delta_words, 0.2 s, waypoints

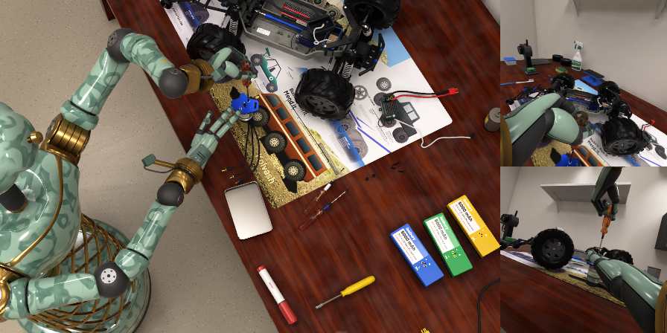R -128 1668 730, 2 69 73, 76 -48 44, 25, tips 46 87 63, 22 120 81, 4 129 85. L -21 1483 779, 80 60 -10, -2 -15 -99, 0, tips 13 -35 103, 15 -42 104, 6 -39 51. Camera 2443, -2 93 36, 100 2 0

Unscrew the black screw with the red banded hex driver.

R down 1 away 1 tipaway 0 close 2t500500500i500500500m499497503 L right 1 down 3 away 2 ccw 10t504469481i505525484m500501502
